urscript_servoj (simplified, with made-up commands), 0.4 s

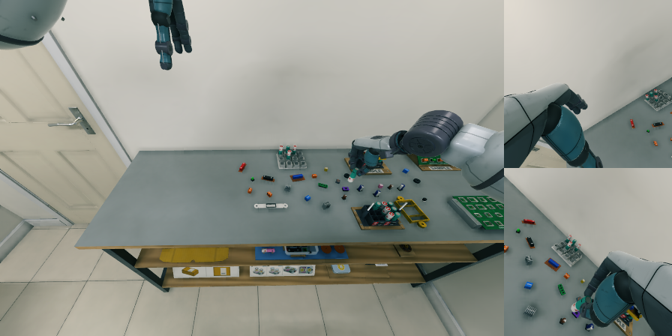R joints 72 78 -56 119 60 -58 30, 649 -391 188, 2 -6 -100, 97 23 1, 4, tips 21 41 152, 24 74 154, 9 56 79. L joints 111 42 -50 113 69 -111 57, 656 159 553, 0 0 -100, -100 0 0, 119, tips 21 14 152, 30 -130 154, 6 -130 154. Torso joints 496. Base. Camera 187 -2 646, 72 -1 -70, -2 -100 0
right: servoj([1.2594, 1.3527, -0.9819, 2.0707, 1.0424, -1.0169, 0.5305])
right: rq_move(247)
right: set_thumb([0.021, 0.041, 0.152])
right: set_index([0.024, 0.074, 0.154])
right: set_middle([0.009, 0.056, 0.079])
left: servoj([1.9311, 0.7365, -0.8732, 1.9735, 1.2056, -1.9412, 0.9997])
left: rq_move(0)
left: set_thumb([0.021, 0.014, 0.152])
left: set_index([0.030, -0.130, 0.154])
left: set_middle([0.006, -0.130, 0.154])
set_torso([0.496])
set_base([0.000, 0.000, 0.0000])

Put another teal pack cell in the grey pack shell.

right: servoj([1.1761, 1.6065, -0.9840, 2.1892, 1.0424, -0.9123, 0.6813])
right: rq_move(255)
right: set_thumb([0.022, 0.055, 0.149])
right: set_index([0.026, 0.060, 0.150])
left: servoj([1.9313, 0.7364, -0.8741, 1.9728, 1.2044, -1.9413, 0.9986])
set_base([0.000, 0.000, 0.0003])
